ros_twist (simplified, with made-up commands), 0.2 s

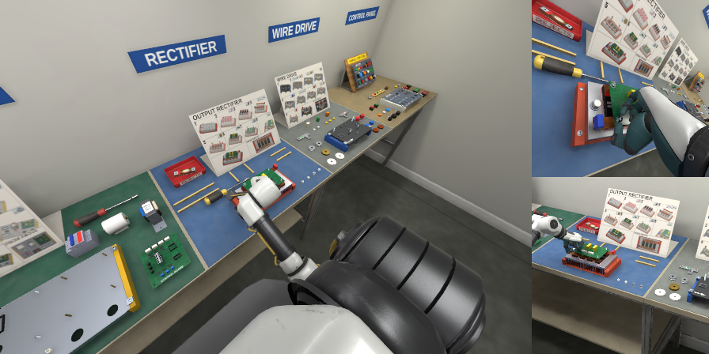R 420 -318 79, 7 -5 -100, 85 -51 9, 9, tips 17 30 106, 18 61 108, 7 45 63, -10 43 56, -22 41 51. Base. Head -40 48. Camera 52 -52 699, 51 -43 -74, -64 -77 0

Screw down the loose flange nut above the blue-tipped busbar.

twist: {linear: {x: 0.004, y: 0.000, z: 0.005}, angular: {x: 0.00, y: 0.01, z: 1.68}}
gripper: {position: 0.008}
thumb: {thumb_x: 0.000, thumb_y: 0.009, thumb_z: 0.002}
index: {index_x: -0.005, index_y: 0.009, index_z: 0.000}
middle: {middle_x: 0.000, middle_y: -0.005, middle_z: 0.020}
ring: {ring_x: 0.001, ring_y: -0.008, ring_z: 0.016}
little: {little_x: 0.003, little_y: -0.001, little_z: 0.010}
cmd_vel: {linear: {x: 0.000, y: 0.000}, angular: {z: 0.00}}
head: {pan: 0.00, tilt: 0.00}
